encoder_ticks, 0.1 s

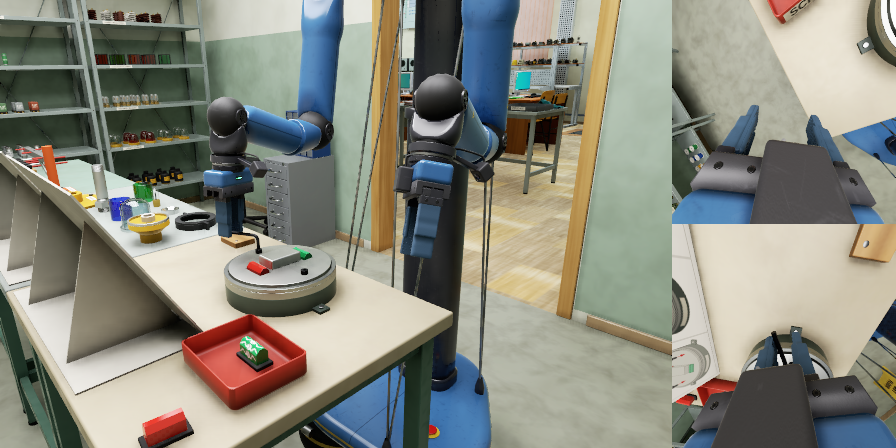R joints -15 5 103 0 -103 89, 467 -113 96, 8 2 -100, -96 -27 -8, 24. L joints 15 -11 127 0 -93 -60, 421 306 148, 37 10 -92, -65 -69 -33, 70. Torso joints 731. Base. Camera 962 670 399, -68 -66 -31, -69 72 -2
1878,2101,3224,2044,875,3061,24,2217,1917,3493,2049,989,1365,70,731,0,0,2048

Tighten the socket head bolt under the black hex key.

1871,2063,3266,2045,862,3240,22,2218,1914,3498,2049,989,1365,70,731,0,0,2048
